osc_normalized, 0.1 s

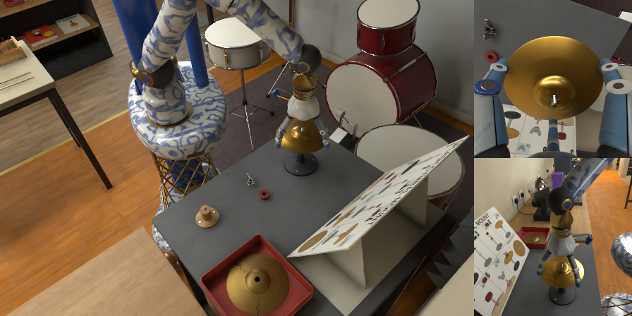R 362 348 129, 0 0 -100, -6 100 0, 142, tips 0 -78 147, 70 41 146, -70 41 146. Base. Camera 1015 -16 824, -67 16 -72, 33 94 -9

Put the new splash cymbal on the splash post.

[0.000, 0.000, -0.024, 0.000, 0.000, 0.000, -0.83, 0.000, 0.000, 0.000, -0.001, 0.009, 0.000, 0.004, 0.013, 0.001, 0.000, 0.000, 0.000]
